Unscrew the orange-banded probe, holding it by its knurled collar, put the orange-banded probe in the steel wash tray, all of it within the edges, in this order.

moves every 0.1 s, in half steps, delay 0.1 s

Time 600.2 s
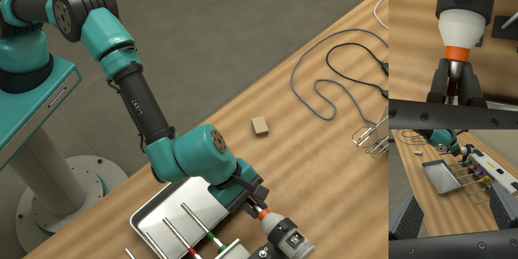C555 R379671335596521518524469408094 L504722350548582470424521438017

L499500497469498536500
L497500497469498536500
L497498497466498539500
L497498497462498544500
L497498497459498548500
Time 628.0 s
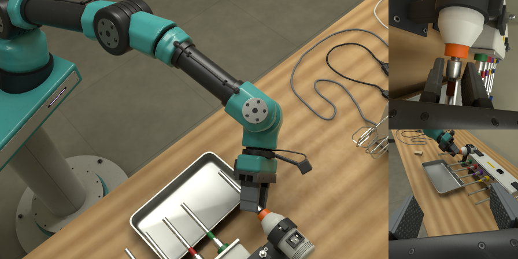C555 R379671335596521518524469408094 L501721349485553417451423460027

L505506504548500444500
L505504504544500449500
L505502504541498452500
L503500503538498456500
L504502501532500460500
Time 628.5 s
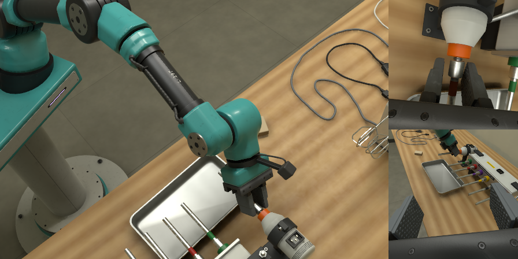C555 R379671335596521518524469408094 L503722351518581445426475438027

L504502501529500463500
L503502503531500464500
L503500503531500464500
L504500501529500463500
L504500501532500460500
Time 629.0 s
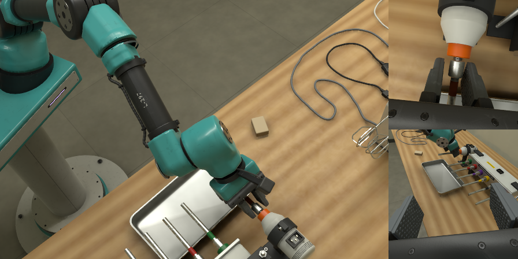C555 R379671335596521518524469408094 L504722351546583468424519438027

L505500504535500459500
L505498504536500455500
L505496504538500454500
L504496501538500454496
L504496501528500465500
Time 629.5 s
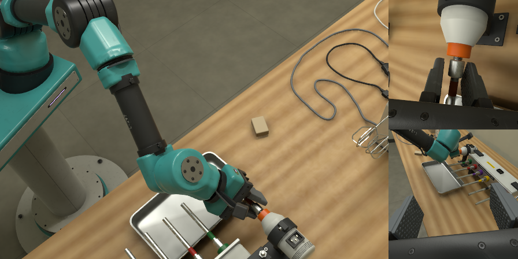C555 R379671335596521518524469408094 L505721352577564493441565452027

L502500501514500482475
L502500501
hold
L502498501501500498500
L502498501500500500500
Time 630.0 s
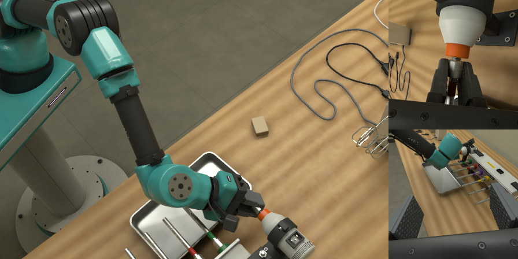C555 R379671335596521518524469408094 L505721352584554499450576459017

L502500501491500510500
L500502500480500521500
L498502499469498536500
L499504497461498548500
L497502497459500548500
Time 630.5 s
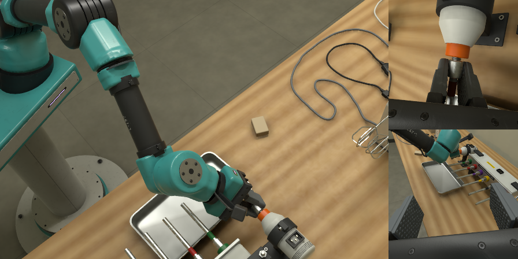C555 R379671335596521518524469408094 L504721352571569489436557448017

L497502497463498543500
L499502497466498539500
L498500499467498536500
L498500499470498534500
L499500497470498532500
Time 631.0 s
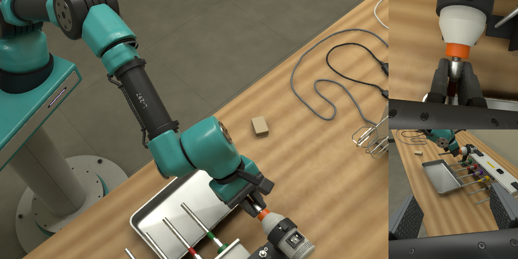C555 R379671335596521518524469408094 L503722351541584464423510437017

L497500497470498534500
L497498497469498536500
L497498497466498539500
L497498497462498544500
L497496497459498548500
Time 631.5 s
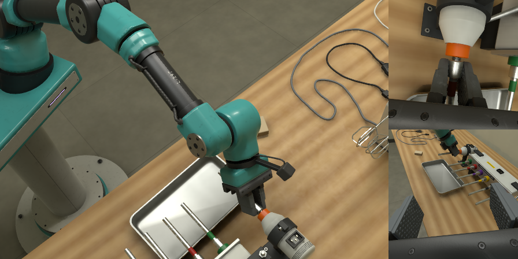C555 R379671335596521518524469408094 L502722350511579439428465441017

L497494497458498551500
L497494497455498553500
L497492497459498548500
L499492497468498540500
L499494497479498527500
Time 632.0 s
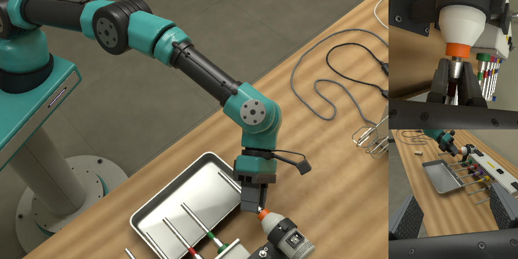C555 R379671335596521518524469408094 L501721349482549415455419463017

L501494498487498515510
L501496498494498506500
hold
hold
hold
L502502501510500489500
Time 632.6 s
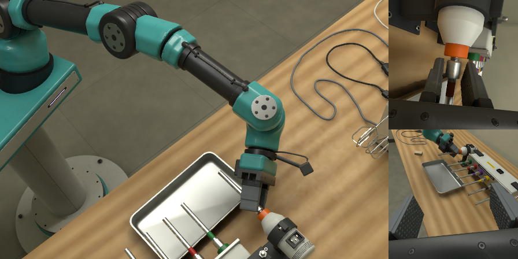C555 R379671335596521518524469408094 L501720349478539411464412470027

L502504501524500472500
L501504503537500457500
L503508503547500448500
L503504503548500444500
L503504503545500445500
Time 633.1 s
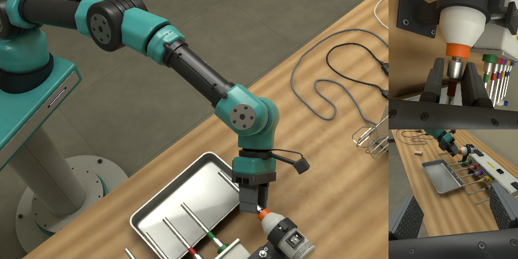C555 R379671335596521518524469408094 L502722350492564424442435451027

L505502504542498450500
L505502504538498456500
L503502503532500460500
L503502503531500462500
L504502501531500464500
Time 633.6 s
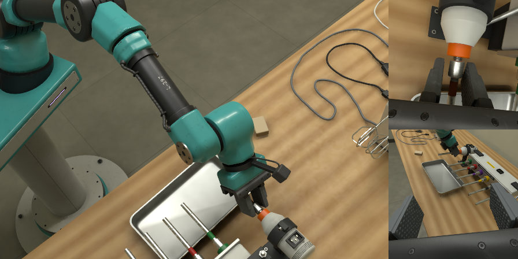C555 R379671335596521518524469408094 L503722351525583451424486437027

L504500501528498465500
L503500503529498463500
L503500503531500462500
L505500504535500459500
L506498502536500455500
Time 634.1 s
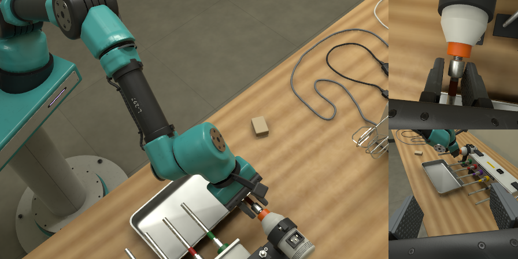C555 R379671335596521518524469408094 L504722352554580475427530439027

L506496502538500454500
L506496502538500454496
L504496501531502462500
L502498501518500478476
L502500501508500490500
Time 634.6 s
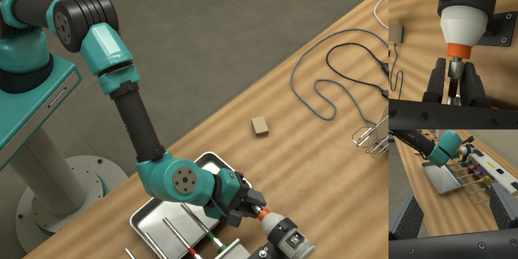C555 R379671335596521518524469408094 L505721352582557497447573456023

hold
hold
hold
hold
L500500500490500511500
L500502500479500525500
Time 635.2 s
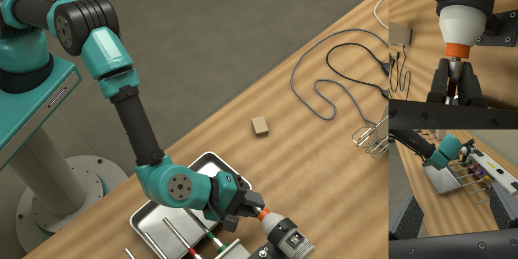C555 R379671335596521518524469408094 L505721352584555499450576458017

L498502499469500538500
L496504499461500548500
L496502499459500548500
L496502499463500543500
L496500499466498539500
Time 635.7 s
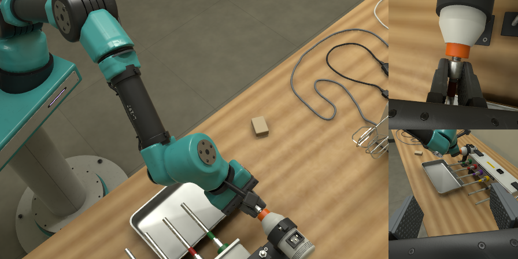C555 R379671335596521518524469408094 L504722351557579477428536441017

L496500499469498536500
L498500499470498534500
L498500499470498534500
L496498499470498534500
L497498497469498536500
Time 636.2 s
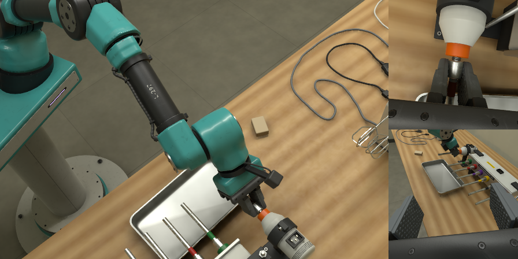C555 R379671335596521518524469408094 L503722351529584454423491437017

L497498497466498539500
L497498497462498544500
L497496497461498548500
L497494497458498551500
L497494497455498553500
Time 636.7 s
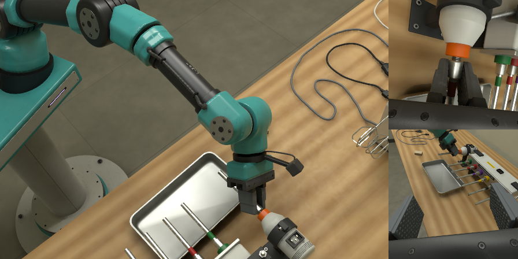C555 R379671335596521518524469408094 L502722350497569427437442448017

L497492497459498548500
L499492497469498538500
L501494498479498525500
L501494498487498515510
hold
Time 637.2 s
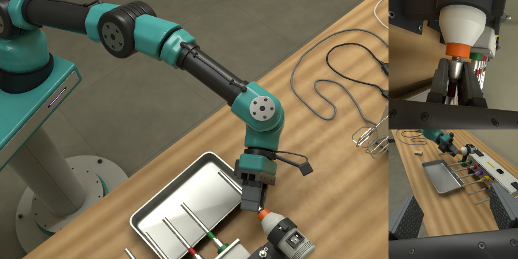C555 R379671335596521518524469408094 L501721349478541411462413469017

hold
L500500500500500500500
L500500500501500498500
L502502501511500487500
L501504503524500472500
L501506503537500457500
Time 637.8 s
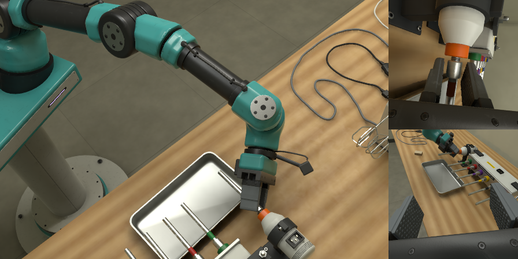C555 R379671335596521518524469408094 L501721349480543412460414467027

L503508503548500444500
L503506503548498442500
L505502504545498447500
L505502504541500452500
L503502503538500456500
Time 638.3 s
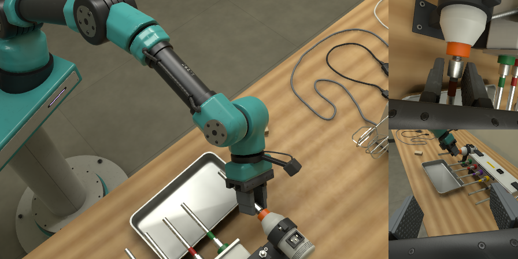C555 R379671335596521518524469408094 L502722350507576436430458442027

L503500503532498460500
L504500501531498464500
L504502501531500464500
L504502501529500463500
L503500503529500463500
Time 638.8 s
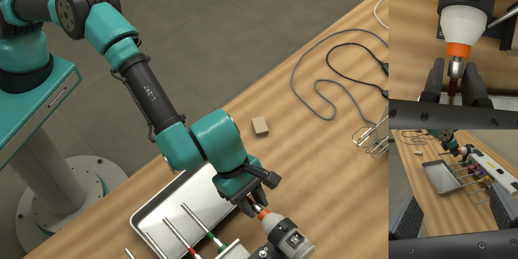C555 R379671335596521518524469408094 L503722351537584461423505436027

L503500503531500462500
L507498504535500459500
L506498502538500456500
L505496504536500453500
L504498501536500453496
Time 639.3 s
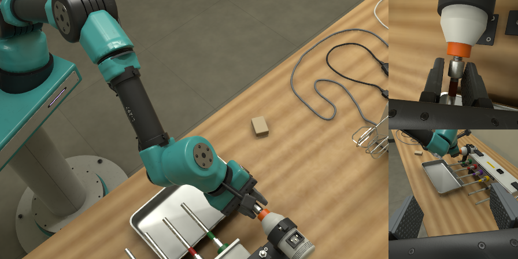C555 R379671335596521518524469408094 L504721352567573486433550445027

L504498501528500465500
L502498501517500480474
L502498501507500492500
L502498501
hold
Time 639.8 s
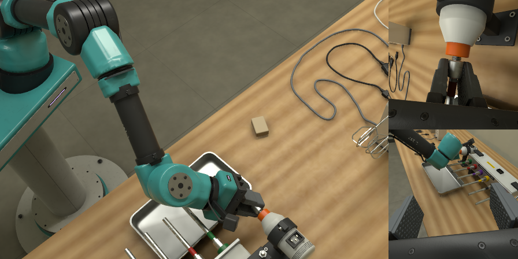C555 R379671335596521518524469408094 L505721352584554499450576459017

hold
L502500501493500508500
L500500500483500520500
L498502499472500535500
L497504497462500546500
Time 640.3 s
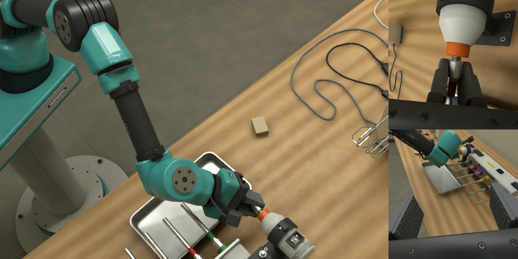C555 R379671335596521518524469408094 L504721352578562494443567453017

L497502497459500548500
L497502497462498544500
L496500499465498541500
L498500499469500536500
L498500499470500534500
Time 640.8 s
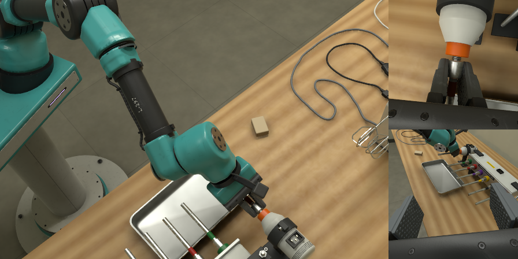C555 R379671335596521518524469408094 L503722351547583469424519438017

L499500497470498534500
L497498497470498534500
L497498497469498536500
L497498497466498539500
L497498497463498543500
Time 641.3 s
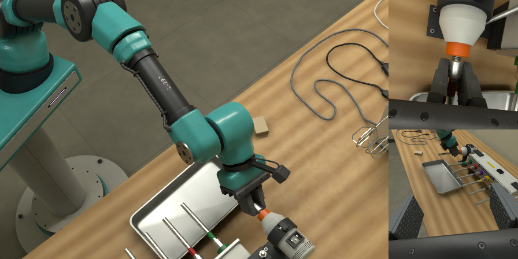C555 R379671335596521518524469408094 L502722351519582446425476438017

L497496497459498548500
L497494497456498551500
L497494497455498553500
L497492497459498548500
L499492497467500537500
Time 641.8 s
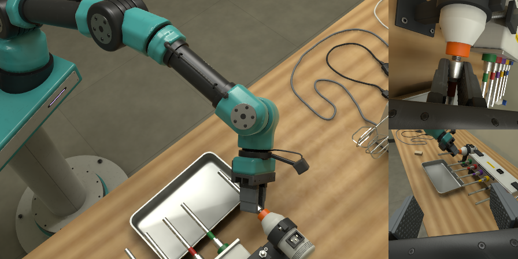C555 R379671335596521518524469408094 L501721350486556418449425458017

L501494498476500528500
L501494498487498515500
L501496498494498506500
hold
hold
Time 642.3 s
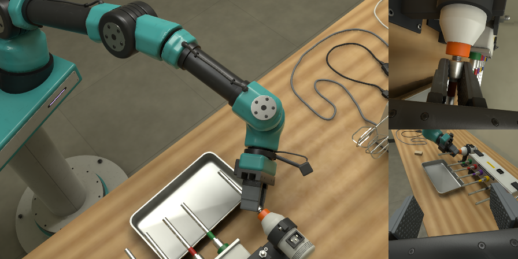C555 R379671335596521518524469408094 L500721349478540411464412469017

L500500500500500500500
hold
hold
hold
L500500500500500500510
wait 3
L500500500501500496500
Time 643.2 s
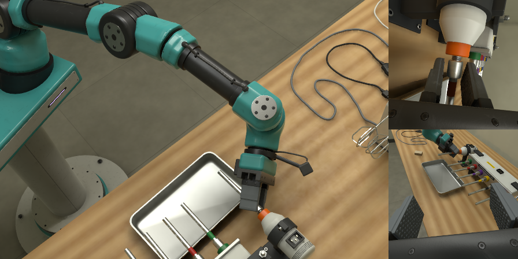C555 R379671335596521518524469408094 L500721349477540411464412469027

L502500501511500485500
L502500501525500470500
L502504501538498456500
L503506503548498444500
L505506504548500444500
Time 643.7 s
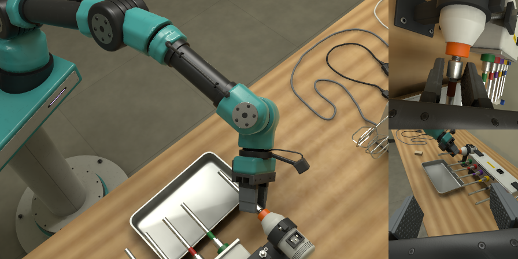C555 R379671335596521518524469408094 L501721350491561422444432453027

L505504504545500447500
L505502504539498452500
L503500503535498457500
L503500503533500463500
L503502503531500464500
